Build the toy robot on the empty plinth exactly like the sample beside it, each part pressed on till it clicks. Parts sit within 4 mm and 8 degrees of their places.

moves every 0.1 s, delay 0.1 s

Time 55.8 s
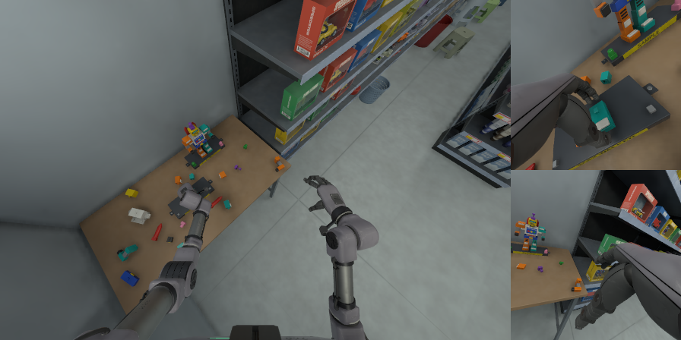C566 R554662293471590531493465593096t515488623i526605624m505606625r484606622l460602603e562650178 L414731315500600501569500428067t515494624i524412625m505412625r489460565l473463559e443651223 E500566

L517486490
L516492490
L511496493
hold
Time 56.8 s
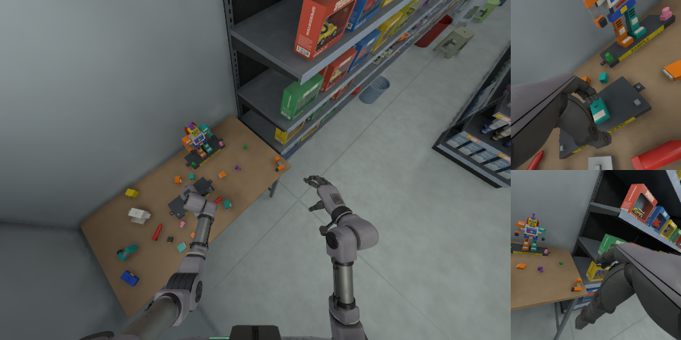C566 R554662293471590531493465593096t515488623i526605624m505606625r484606622l460602603e562650178 L421727311500600501569500428067t515494624i524412625m505412625r489460566l473463559e447652217 E500566

L500510499499499499500
L500509498
L500510497498500498500
L501513494497500497500
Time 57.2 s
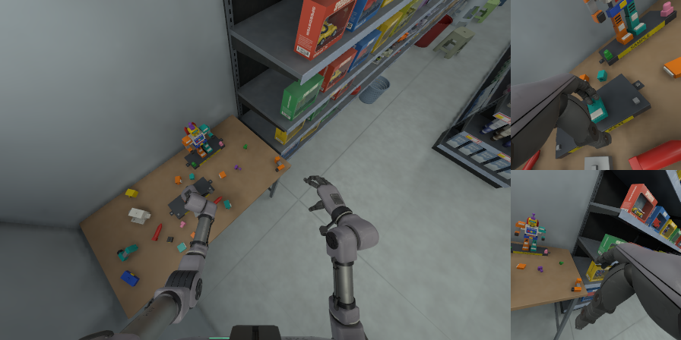C566 R554662293471590531493465593096t515488623i526605624m505606625r484606622l460602603e562650178 L420730312501600501570500429067t515494624i524412625m505413625r489460566l473463559e447652218 E500566

L502516491496500496500
L503519489496500496500m500497503
L503521487495499496500m500496504
L504523486495499495500m500495505
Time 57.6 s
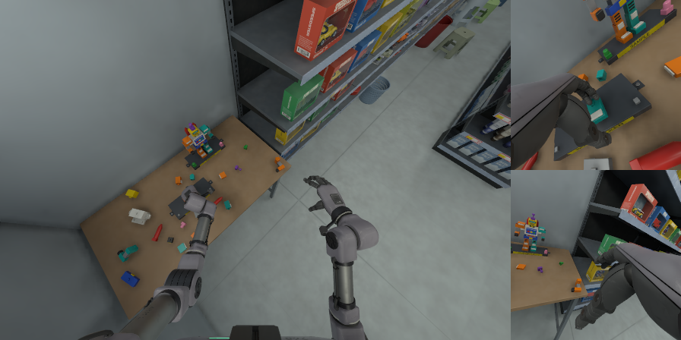C566 R554663294471590532493465593096t515488623i526605624m505606625r484606622l460602603e562650178 L420732312502600500569498428066t515494624i524412625m505415621r489460566l473463559e446652219 E500566

L505523485m500493506
Lm500492508
L505516487496500497500m500491508
L505508490497500498500m500490509
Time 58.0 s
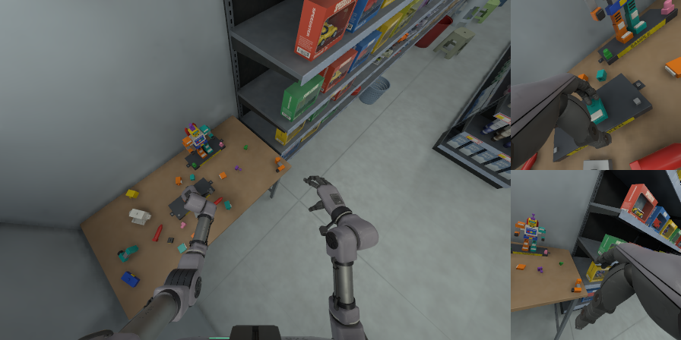C566 R554663294471590532493465593096t515488623i526605624m505606625r484606622l460602603e562650178 L420732312502600500570499428065t515494624i524412625m505416621r489460566l473463559e446652219 E500566

L504502494499499499500
L502497498500499499500
L500494500m500492502
L499492501m500494500
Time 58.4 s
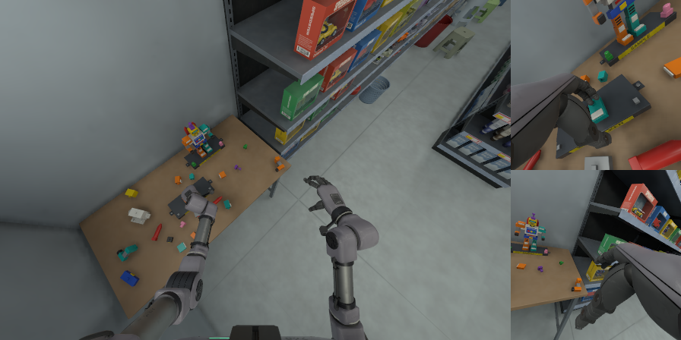C566 R554662293471590531493465594096t515488623i526605624m505606625r484606622l460602603e562650178 L421730311499600501570501429068t515495624i524412625m505411629r489460566l473463559e447652217 E500566

L499493501m500503497
Lm500506496
hold
hold
